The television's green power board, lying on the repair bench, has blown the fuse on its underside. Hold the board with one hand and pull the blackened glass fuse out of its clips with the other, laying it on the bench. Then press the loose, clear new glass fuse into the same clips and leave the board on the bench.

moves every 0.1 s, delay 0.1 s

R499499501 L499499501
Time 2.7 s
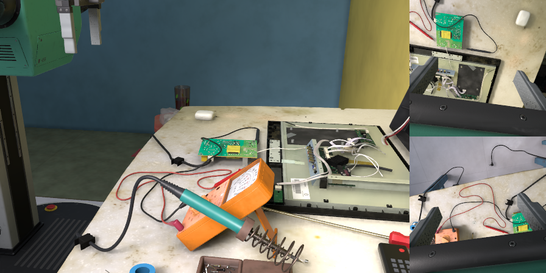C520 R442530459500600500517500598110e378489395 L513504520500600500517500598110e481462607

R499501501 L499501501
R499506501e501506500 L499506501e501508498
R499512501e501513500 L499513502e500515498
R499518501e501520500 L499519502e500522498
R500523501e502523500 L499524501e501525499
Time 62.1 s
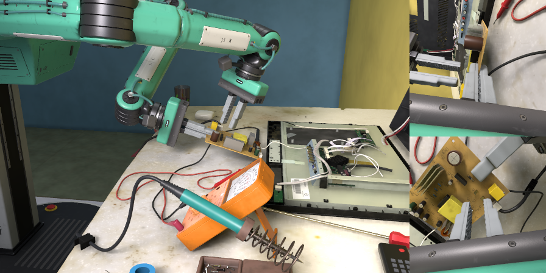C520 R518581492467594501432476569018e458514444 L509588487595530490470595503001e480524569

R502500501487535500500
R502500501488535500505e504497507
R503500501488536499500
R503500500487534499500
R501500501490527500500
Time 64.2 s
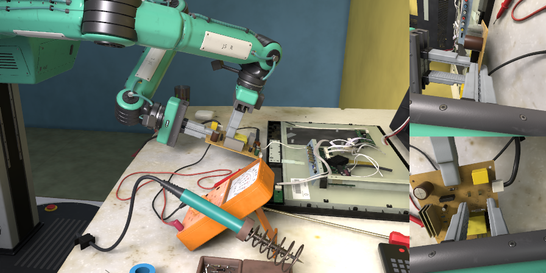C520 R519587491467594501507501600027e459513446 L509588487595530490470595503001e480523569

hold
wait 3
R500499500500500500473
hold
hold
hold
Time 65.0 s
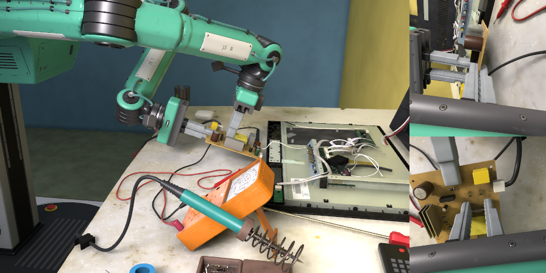C520 R519588491467594502508501600019e459514446 L509588487595530490470595503001e480523569

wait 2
R500495502
R501490502500499500500
R501487501502492500500
R501487500505483500500
R501489500510470500500e501498503 Le500501499
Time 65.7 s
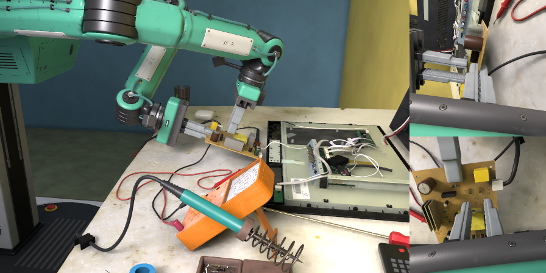C520 R520584491467594501500499600019e460512447 L509588487595530490470595503001e480523569

R501491501514460500500e501501503
R500492501516455499500e502504502
R500492501516455499500e501505501
R500493501515454499500e502504503
R500493501515454500500e501503503
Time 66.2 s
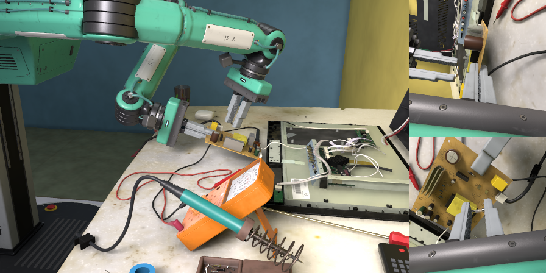C520 R521580491467594501434476571019e459512446 L509588487595530490470595503001e480523569

R499494501516453500500e501504502
R499496501516454499500e501504501
R498497501516454499500
R498498501516454500500
R497500501516453500500
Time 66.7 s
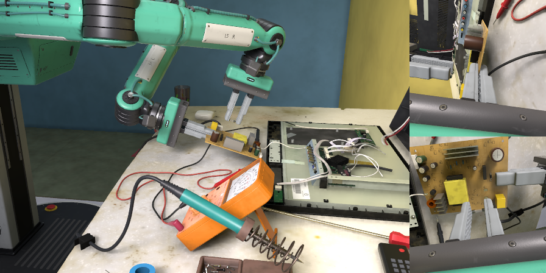C520 R521578491467594500406467491019e459514446 L509588487595530490470595503001e480523569

R496502501516454500500e500507500
R496503501516454500500e501505501
R496502501516454500500e501506501
R496503501516454500500e498508499
R496502501516456499500e499507499 Le500501501
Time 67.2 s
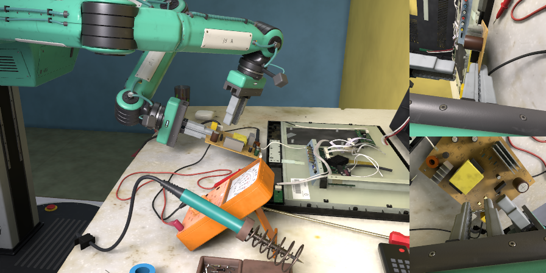C520 R519580491467594500447481417019e459517445 L509588487595531490470595503001e480524569

R496502501513464499500e499506499
R497503501509475500500e499506500
R499499501505487500500
hold
R499498501500499500500
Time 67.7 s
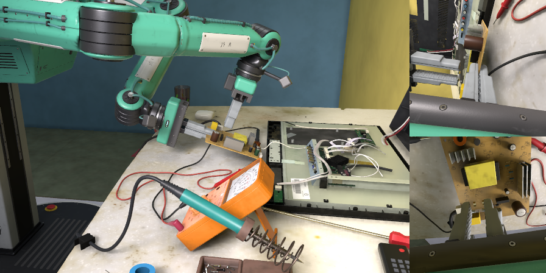C520 R518581491467595500492498400019e458519443 L509588487595530490470595503001e480524569

hold
R499499501
R498502501
R496504500501501500500
R495506500
R495507500501500500500
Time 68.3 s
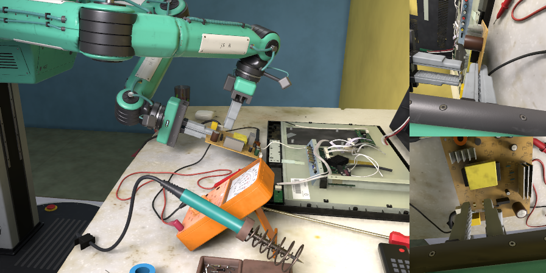C520 R518582491467594501492498400019e457520443 L509588487595530490470595503001e480524569

R496507501501500499500
R497505501
R498503501500500500500
R498503501
hold
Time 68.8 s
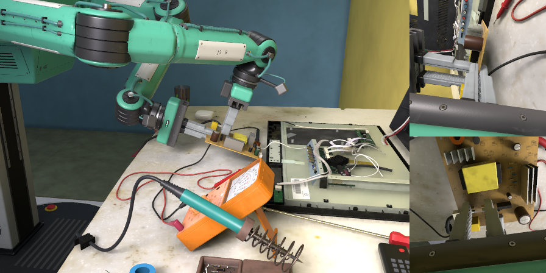C520 R517586491468595502492500400019e456522441 L509588487595530490470595503001e480524569

hold
hold
R498500500
R498502500
R497504501
R496506501
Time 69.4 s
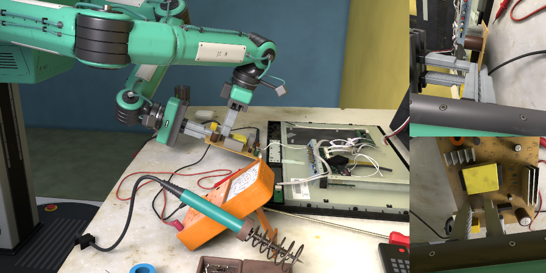C520 R516586491468595502492499400019e456522441 L509588487595531490469595503001e480524569

R496508501500500501500
R496509501
R495510501
R495511501
R494511500
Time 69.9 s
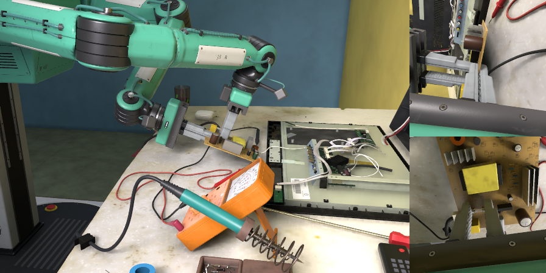C520 R516588491467594502492500400019e456524442 L508589487594533490467594503001e480524570

R495511500
hold
hold
hold
R496505500
R497502500
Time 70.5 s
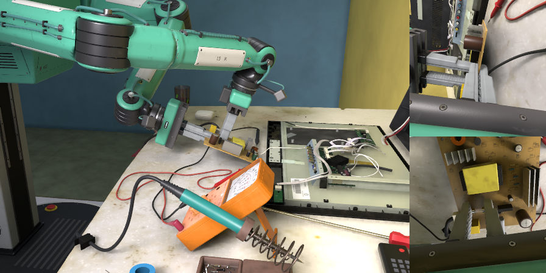C520 R515589491467594503492500400019e456524441 L508590487594534490466594502001e480524570

R499499501
R500497501
R500496501
R500495501500500499500
R500495501
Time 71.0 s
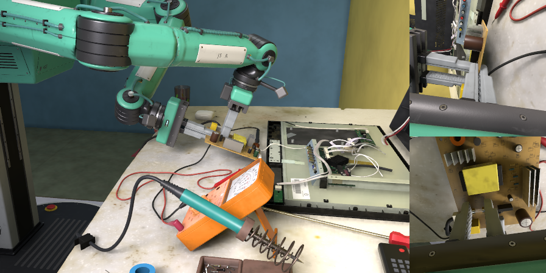C520 R516587491467594502492500400019e456523442 L509588487594532490468595503001e480524570

R500495500e501495501
hold
hold
hold
R499497501499500500500
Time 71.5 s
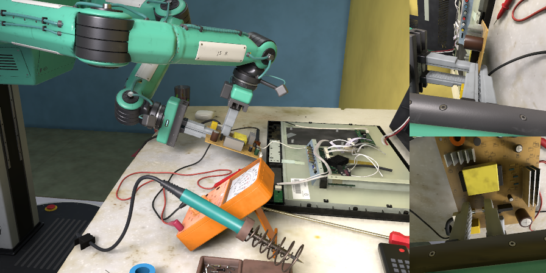C520 R516586491468595503492500400019e456522441 L509587487595530490470595503001e480524570

hold
hold
R499499501
R498500501500500501510
R498500501500500501506
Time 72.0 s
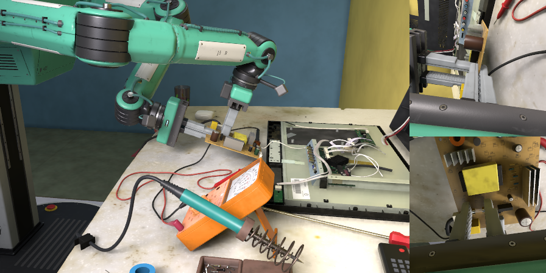C520 R516586491468595502492499400021e456522441 L509588487595530490470595503001e480524569

R499499501
R501494501
R503488500499501500500
R504482500498505500500
R505481501496512500500
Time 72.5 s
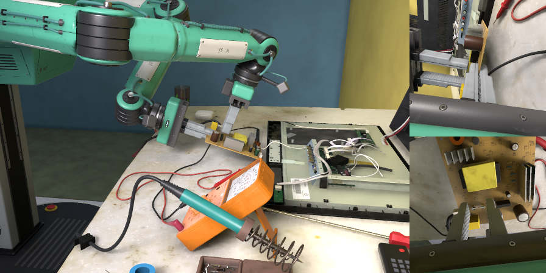C520 R517583491467594502490499400025e457521442 L509588487595530490470595503001e480524570

R504484501491525500500
R502489501487536500503e503491504
R501490501485542501500e501490503
R500490501485543501500e502491503
R500492501485543501500e502493503
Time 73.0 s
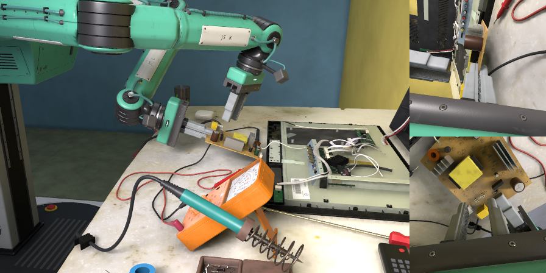C520 R519577491468595502440481423028e457516443 L509588487595530490470595503001e480524569

R501492501485543500500e502495503
R501490501486542500500e502493503
R501491501486541501503e503493505
R501493501489534501500e502495504
R500495501492523500500e503496504
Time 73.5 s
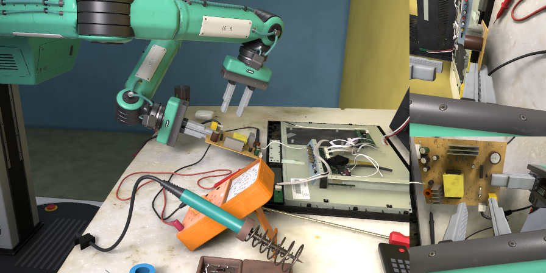C520 R520573491468595502405469491031e458512443 L509588487595530490470595503001e480524570

R499497500495512500500
R499497501498504500500
hold
hold
hold
hold
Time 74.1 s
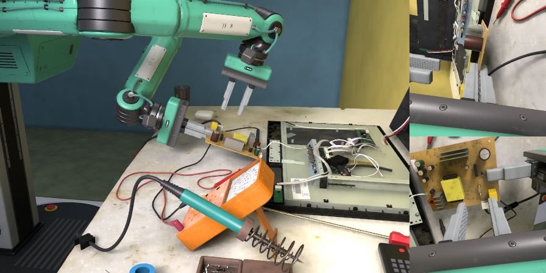C520 R520572491469595502405469508031e458510443 L509588487595530490470595503001e480524569

R503488500
R506477498
R504472489 L499497501497499500500
R499475477500500500504 L499496501494498500500
R492483463e487493479 L499494501490497501500
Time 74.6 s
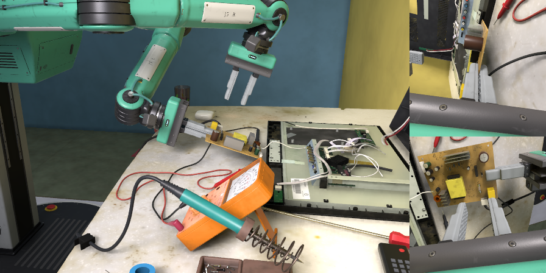C520 R522564488469595502405469507031e458507444 L509587487595531491469595500001e480524570

R486491454500500500508e481495471 L500492501486496501500
R483496450e477498468 L500488501480494501500
R483496451e478499471 L500486502475492501500
R486496461e481498478 L499484503469490502500
R489497473 L499485504465489503500
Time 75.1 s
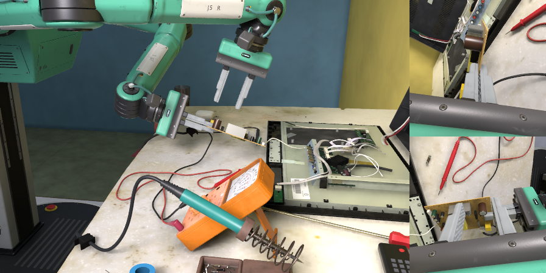C520 R514560464469595502405469508039e447504429 L509583487595531490468588465001e481527573

R494498487 L500485504463488503500
L501487505462487503500
L500489505462487502500
L500491506462487502500
L499494506462488503500
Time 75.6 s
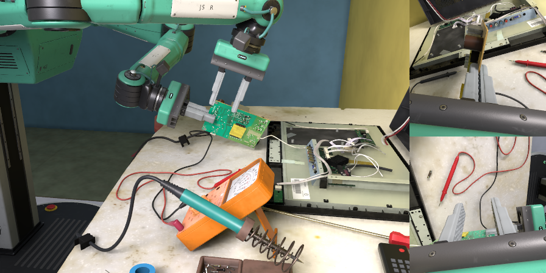C520 R512560458468595502405468507039e443504424 L509577489595531491477542412001e483538581

L499496506461488503500
L500496506461488502500
L500495507462487502500
L500497506462487503500
L499499505461488503500
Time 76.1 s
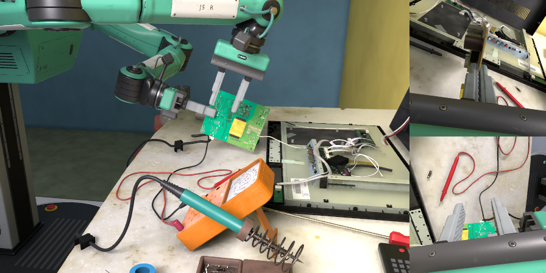C520 R512560459468595502405468507039e443504424 L510575492595531490499473404001e480553588

L500502506461488503500e486529507
L500505506462487503500e485528505
L500508504463487502500e483528503
L499510503463488502500e481529503
L499510503466489502500
